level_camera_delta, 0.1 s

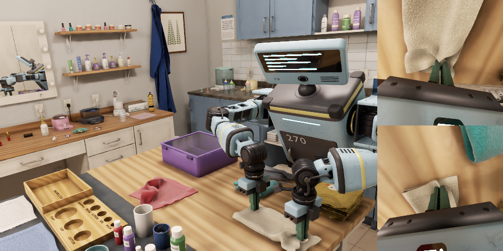R 201 598 962, 1 100 1, 85 -1 52, 3. L 308 598 785, -1 100 0, 86 1 51, 5. Base. Camera 619, -2 27 96, 100 7 0

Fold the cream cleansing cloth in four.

R501501501500500500515 L501501501499500499510 B500500500
